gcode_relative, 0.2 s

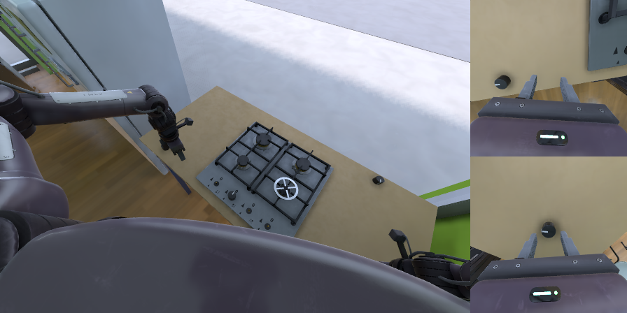R 156 -406 916, 0 0 -100, 10 -99 0, 48. L 462 320 933, -1 0 -100, -73 -69 1, 48. Base. Head 10 58. Camera 121 12 1535, 52 9 -85, 17 -98 0

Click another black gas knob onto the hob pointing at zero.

T1 G91 G1 X0.6 Y-0.1 Z-0.4
T2 G91 G1 X25.8 Y50.2 Z-3.6 A-0.2 B0.4 C10.3 S47.8
